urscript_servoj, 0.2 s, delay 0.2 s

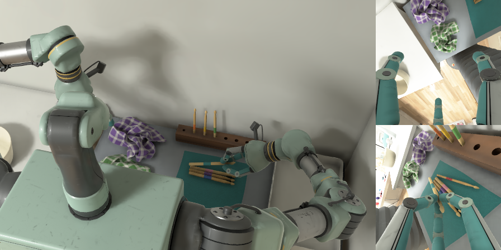R joints 49 44 -69 74 138 -67 112, 512 -168 79, 2 79 -62, -1 -62 -79, 6, tips 0 -10 146, 10 5 146, -10 6 146. L joints 90 50 -78 125 -126 124 -57, 397 218 317, 0 0 -100, 0 -100 0, 142, tips 0 82 147, 71 -41 147, -71 -41 147. Torso joints 470. Camera -302 -239 1205, 63 15 -76, 24 -97 0
servoj([0.8546, 0.7736, -1.2079, 1.2848, 2.4162, -1.1695, 1.9532]) # right
rq_move(245) # right
set_thumb([0.000, -0.010, 0.146]) # right
set_index([0.010, 0.005, 0.146]) # right
set_middle([-0.010, 0.006, 0.146]) # right
servoj([1.5764, 0.8679, -1.3592, 2.1891, -2.2000, 2.1672, -0.9945]) # left
rq_move(0) # left
set_thumb([0.000, 0.082, 0.147]) # left
set_index([0.071, -0.041, 0.147]) # left
set_middle([-0.071, -0.041, 0.147]) # left
set_torso([0.470])

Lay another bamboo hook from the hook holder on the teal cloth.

servoj([0.8217, 0.7447, -1.1946, 1.2114, 2.4286, -1.1826, 1.8896]) # right
rq_move(255) # right
set_thumb([0.000, -0.007, 0.145]) # right
set_index([0.001, 0.002, 0.141]) # right
set_middle([0.000, 0.003, 0.141]) # right
